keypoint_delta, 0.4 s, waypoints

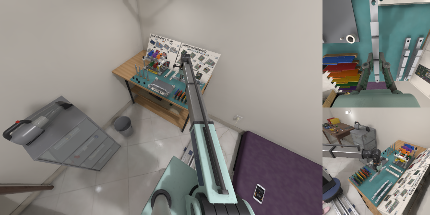R 203 739 860, 0 100 0, 55 0 83, 13. Base. Camera 826, 0 82 57, 100 0 0

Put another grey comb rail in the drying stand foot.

R341500492507500511492500489
